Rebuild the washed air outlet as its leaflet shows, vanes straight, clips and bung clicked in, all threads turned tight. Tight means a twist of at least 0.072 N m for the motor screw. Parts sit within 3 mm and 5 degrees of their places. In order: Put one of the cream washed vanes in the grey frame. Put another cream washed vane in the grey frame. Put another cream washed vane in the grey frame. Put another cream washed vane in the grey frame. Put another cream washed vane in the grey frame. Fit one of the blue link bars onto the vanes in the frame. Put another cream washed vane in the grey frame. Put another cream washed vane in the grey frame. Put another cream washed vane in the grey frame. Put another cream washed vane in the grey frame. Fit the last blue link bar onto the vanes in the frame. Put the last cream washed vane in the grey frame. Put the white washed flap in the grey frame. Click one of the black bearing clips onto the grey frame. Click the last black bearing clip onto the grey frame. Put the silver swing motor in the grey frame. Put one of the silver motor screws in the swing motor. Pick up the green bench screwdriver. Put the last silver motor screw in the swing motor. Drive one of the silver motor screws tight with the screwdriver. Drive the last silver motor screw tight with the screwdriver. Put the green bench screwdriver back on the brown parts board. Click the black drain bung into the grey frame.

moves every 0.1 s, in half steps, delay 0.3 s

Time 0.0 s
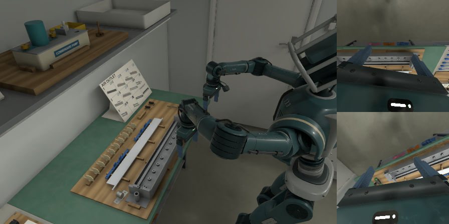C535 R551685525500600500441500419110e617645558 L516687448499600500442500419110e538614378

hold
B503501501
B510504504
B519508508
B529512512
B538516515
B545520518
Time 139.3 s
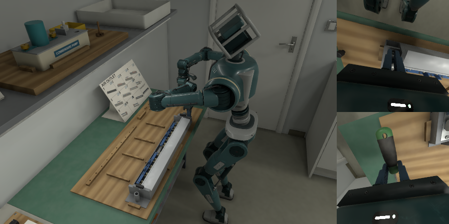C535 R521721619505600498462500408026e564674679 L526735570497600501464500407008e481667512

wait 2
L499500502
L497498500501500498500
L497502500
L500506500
L500506500
hold
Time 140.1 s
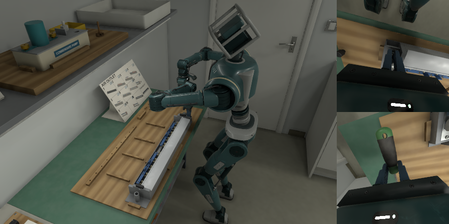C535 R521721619505600498462500408026e564674679 L525735570498600501464501407008e481667511

hold
hold
hold
hold
hold
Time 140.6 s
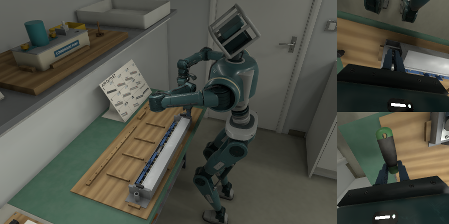C535 R521721619505600498462500408026e564674679 L525736570498600501464501407008e481667511

hold
L500500500500500500510
L500500500500500500505
hold
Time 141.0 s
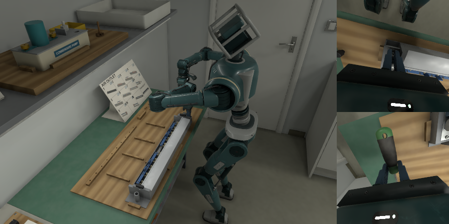C535 R521721619505600498462500408026e564674679 L525736570498600502464501407008e481668511

L500500500
hold
hold
R487498483489516495500 L500474500
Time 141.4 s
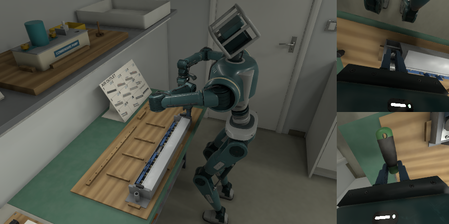C535 R521721619505600498462500408026e564674679 L525736570498600502464501407013e481668511

R473498466477532491500 L500444500
R457496450466548486500 L497414500
R448494438458558483500 L493396500
R443492432454564482500 L465398497508500496500
R440492432454566482500 L434414497519502491540
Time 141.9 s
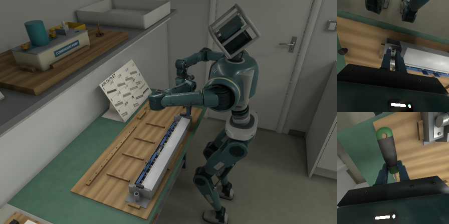C535 R518721615508599489451494413026e562675678 L525730571498600502464501407013e481664511

R437490433454566482500 L407432495527502487540
R436488435454566482500 L393446495530502485537
R435488436454566482500 L387454496530500485500
R432488437454566482500e504528488 L389456494530500485500e527508418
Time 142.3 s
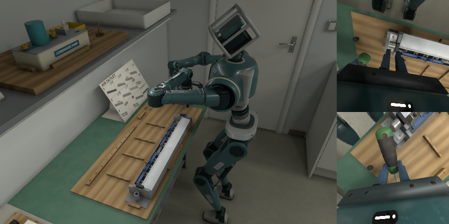C535 R506719601508589454417481448026e559682673 L518709570501600508463508407019e481654500

R434488441454564482500e507542480 L393456495531502488500
R438488446457560484500 L400456495530502489500
R453492459467546488500 L426468496521500491500
R469492475479530492500 L451480499513500495500
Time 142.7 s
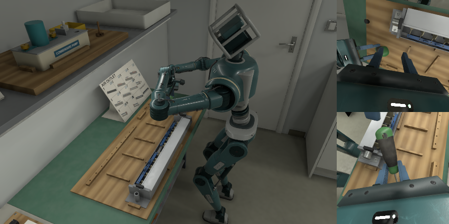C535 R492717587490568427401485500026e559690669 L495698569512594530465533412055e486656478

R485496490490516497500 L477492501
hold
L500500500500500500500
hold
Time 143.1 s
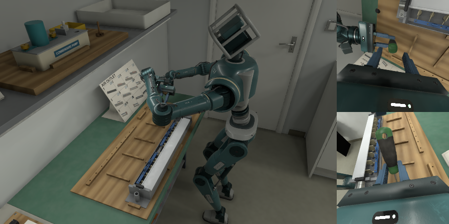C535 R482715579470551420406500535026e560698665 L478691568519587546467549419056e489658472

hold
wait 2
L504514508
L507530515
L509542521500498500500
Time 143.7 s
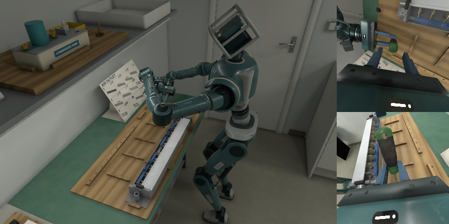C535 R481715578468550420407500537026e561698665 L477691568519587546467550420056e489658472

L511546523
L511548523
L509546521
L508538520
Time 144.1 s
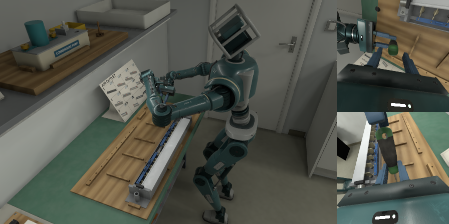C535 R481715578468550420407500537026e560698665 L478696571519587546468550420056e488661474

L507526515500498500500
L503512507
L502504501
hold
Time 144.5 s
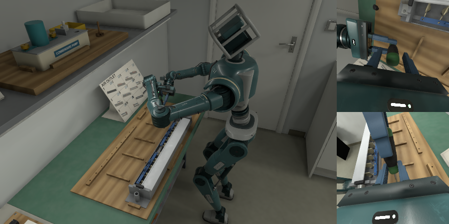C535 R481715578468550420407500537026e560698665 L480706575519587546468550419056e487665477

L500500500500500500460
L500500500500500500460
L500500500500500500460
L500500500500500500460
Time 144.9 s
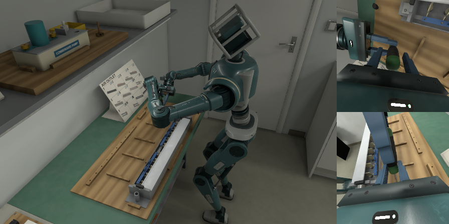C535 R481715578468550420407500537026e560698665 L481707576518587546469550419056e487666478

L500500500500500500466
hold
hold
hold
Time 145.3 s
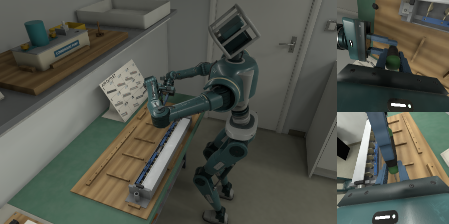C535 R482715578468550420407500537026e560698665 L481707576518587546469550419029e487666478

R500500500500500500518
hold
hold
hold
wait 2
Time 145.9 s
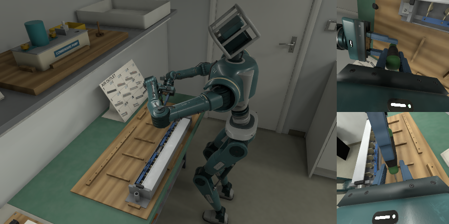C535 R481715578468550420407500537041e560698665 L481708576518587546469550419029e487666478

R503496507
R509488521
R516476539
R522464558
R527458566
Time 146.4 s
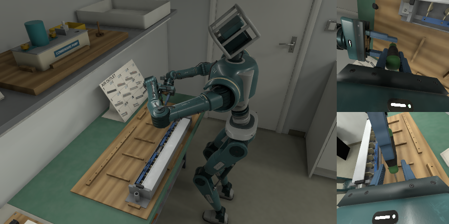C535 R482714579468550420407500537044e561698665 L481708576518587546469550419029e487666478

R525460565
R522468552
R514478535
R507488517
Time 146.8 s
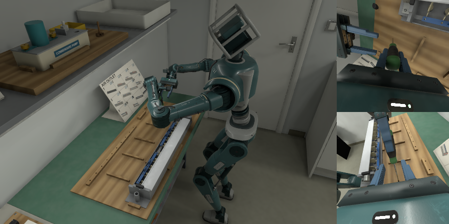C535 R487707592467550420407500538044e567694672 L481708576518587546469550419029e487666478

R503496507
R502500501
hold
hold
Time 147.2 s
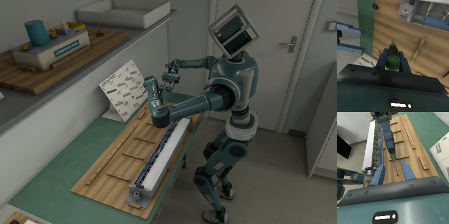C535 R490703598467550420407500537044e572691676 L481708576518587546469550419029e487666478

L510480500485492504500e490470520
L523458502467482508500
L542434503447472512500
L557422499438462515500
L580432491447456512500
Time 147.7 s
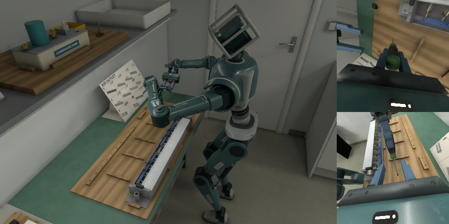C535 R490703598468550420407500537044e573691677 L481706576517589543470546416029e486663479

L600456483464454506500e502432566
L612478477482454502500e506450539
L616494475494454501500
L608506476501452498500
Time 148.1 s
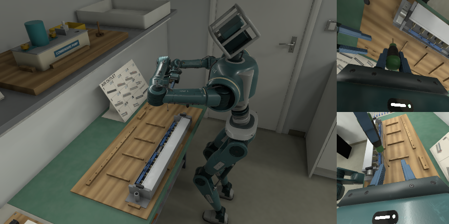C535 R490703598468550419407500537044e573691676 L494692576502600508492508401029e482646498

L590514478500452497500
L549524486500456497500
L513530492501462498500
L498522496501476498500
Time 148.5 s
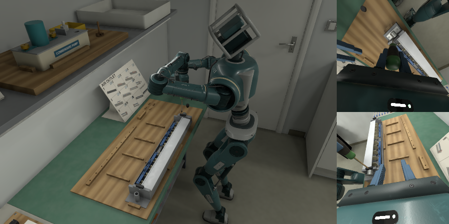C535 R490703598468550420407500537044e573691676 L518690571499600501527501404029e483637504

hold
hold
hold
hold
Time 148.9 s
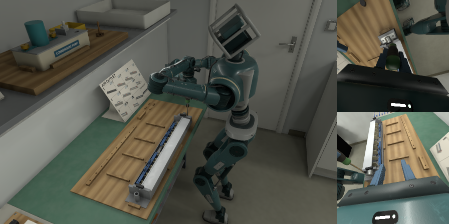C535 R490703598468550420407500537044e573691676 L523695569500600501551501414029e483637506

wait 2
L505506503
L510512507
L510514507
L505510503
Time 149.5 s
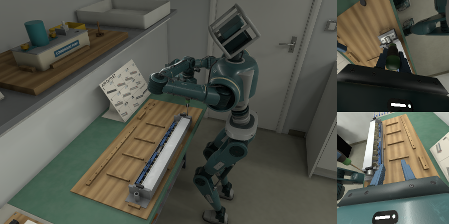C535 R490703598468550420407500537044e573691676 L523695569500600501551500414029e483638506

hold
L498502499
L500504500
L500506500500508500500
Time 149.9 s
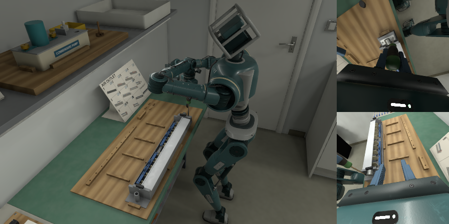C535 R490703598468550420407500537044e573691676 L525697570500600500551500414029e483638508

L498508499500550500500
L497510500498594499500
L497512500498616499500e495522504
L499512502500620500500e494520501
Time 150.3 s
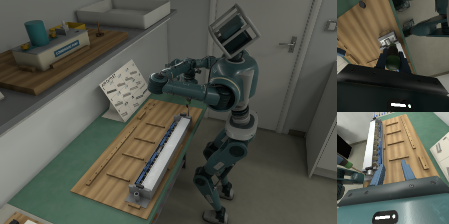C535 R490703598467550420407500537044e573691676 L525698570500600501549501413029e483639508

L500512500500620500500
L499512502500622500500
L499512502501622498500
L499512502501622498500
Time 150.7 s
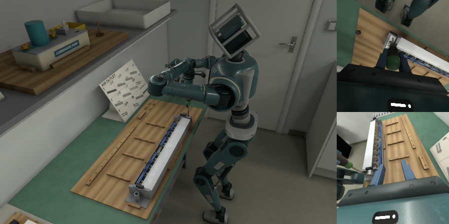C535 R490703598467550420407500537044e573691676 L525698571501600500475501403029e482642508

L500510503501620498500
L500510503500620500500e497520505
L502510501501622498500e499516504
L502510501501622498500
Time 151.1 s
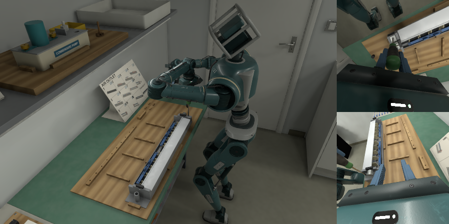C535 R490703598467550420407500537044e573691676 L525698571501600500409501459029e481647509

L502510501501620498500
L502510501501620498500
L502510501501620498500
L503510500501622498500
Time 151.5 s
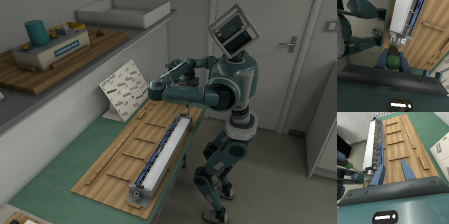C535 R490703598467550420407500537044e573691676 L525698571500600499411501545029e481650511

L501510498501622498500e498516496
L501510498500620497500
L501510498500620497500
L501510498500622497500
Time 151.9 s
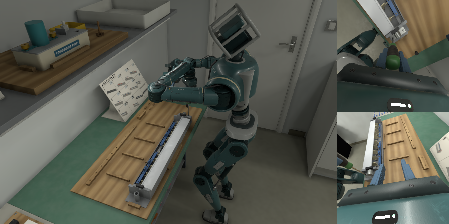C535 R490703598467550420407500537044e573691676 L525698571499600499489501599029e481654512

L500510497500622497500e499500492
L500510497500612497500e500486490
L501506498e499488492
L501502498500510500500
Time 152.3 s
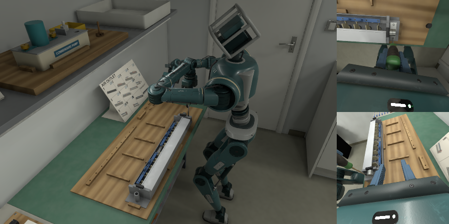C535 R490703598467550420407500537044e573691676 L525698571499600499562501579029e481656512

L501498498500492500500
L500494500498488499500
L500492500498452499500
L502496501500410500500
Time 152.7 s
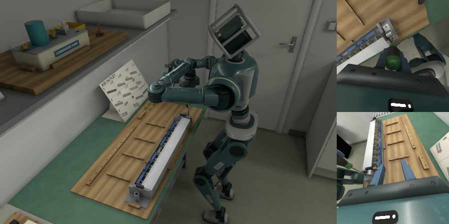C535 R490703598468550420407500537044e573691676 L525698571499600500591501542029e481653511

L499500502500390500500
L499500502500388500500
L499500502499386502500
L499500502499386502500e502474497
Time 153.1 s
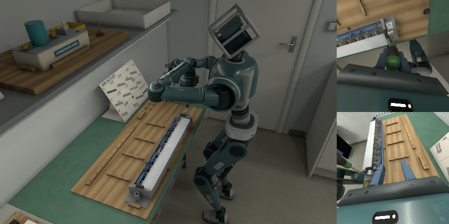C535 R490703598468550420407500537044e573691676 L526697571500600500562500578029e481651511

L499500502500386500500
L499500502500384500500
L500500500499384502500
L498500499499386502500
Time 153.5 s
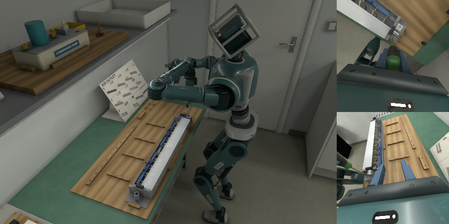C535 R490703598468550420407500537044e573691676 L525697571500600499494501600029e481648511

L498500499500386500500
L498500499500386500500
L498498499500386500500
L498500499499386502500
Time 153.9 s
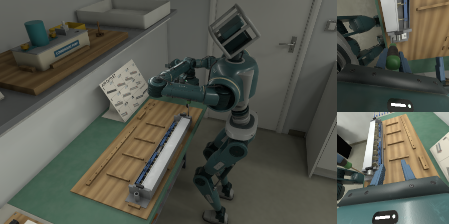C535 R490703598468550420407500537044e573691676 L525697571500600499421501561029e482644510

L498500499499386502500
L500500500500386500500
L501500498500386500500
L501500498500386500500
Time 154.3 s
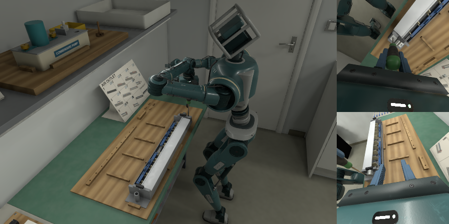C535 R490703598468550420407500537044e573691676 L525697571501600500402501481029e482641509

L501500498500384500500
L500500500499384502500
L501500498499386502500e510468500
L501500498500394500500e515456496
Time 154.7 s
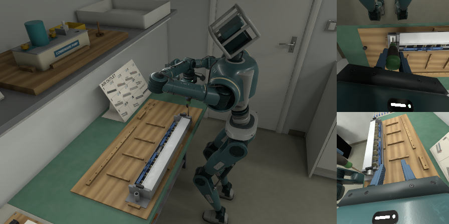C535 R490703598468550420407500537044e573691676 L525697571501600500449501414029e483637508

L501500498500432500500
L500504500
L500508500
L500512500
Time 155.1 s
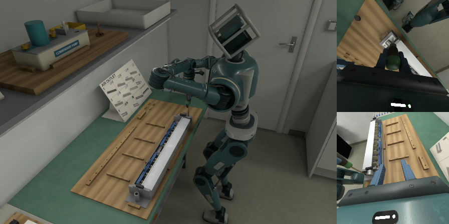C535 R490703598468550420407500537044e573691676 L525698570501600501530500405029e485631507

hold
hold
hold
L500510497
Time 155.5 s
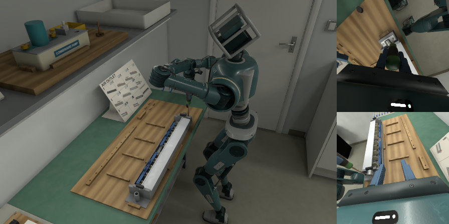C535 R490703598467550420407500537044e573691676 L525698571500600501540501408029e486630507

L500510497500510500500
L498510499500552500500
L497510500498596499500
L497510500498616499500
L497510500500618500500e492528504
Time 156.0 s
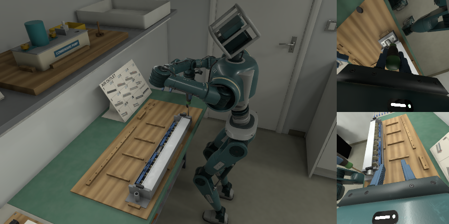C535 R490703598467550420407500537044e573691676 L525698570500600501534501406029e485631507

L500510500500618500500e493522503
L499510502500618500500e494524505
L499510502498620499500e493526507
L499510502500620497500e494526505
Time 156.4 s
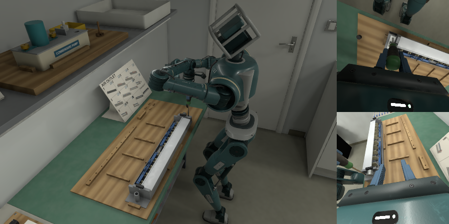C535 R490703598467550420407500537044e573691676 L525698571501600500454501411029e484636508

L500510500501618498500
L502510501501618498500
L502510501500620500500
L502510501501620498500
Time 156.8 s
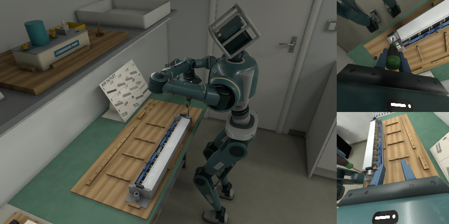C535 R490703598467550420407500537044e573691676 L525698571501600499405501468029e483639509

L500510500500618497500e496522502
L502510501500618497500e496516502
L503510500501618498500
L503510500501620498500
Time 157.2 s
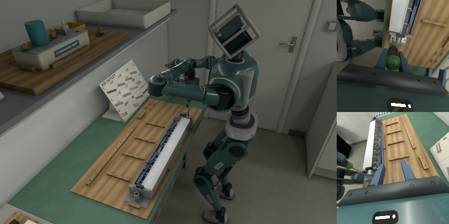C535 R490703598467550420407500537044e573691677 L525698571500600499420500560029e482644510

L501510498500620497500
L501510498500618497500
L501510498500618497500e497520498
L501510498500620497500e496516495
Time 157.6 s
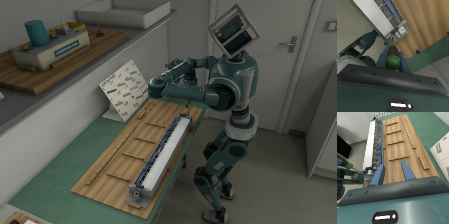C535 R490703598467550420407500537044e573691676 L525698571499600499484501599029e482647511

L500510497500620497500
L500510497500606497500
L500506497
L501502498500508500500
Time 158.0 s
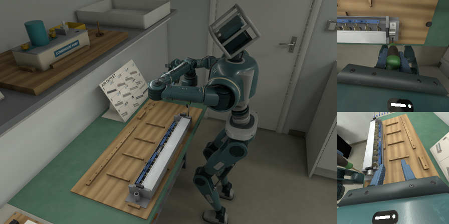C535 R490703598467550420407500537044e573691676 L525698571499600500564501576029e481650511

L501498498500492500500
L501494498498486499500
L500494500498448499500
L500496503498406499500
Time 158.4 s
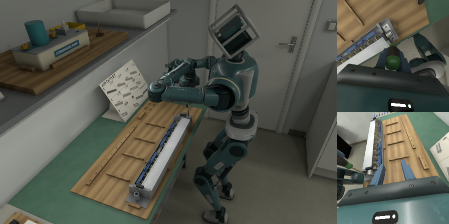C535 R490703598468550420407500537044e573691676 L525698571499600500591501542029e481652511

L500498503500388500500
L500500500500386503500e501478496
L500500500500386503500
L499500502500386500500
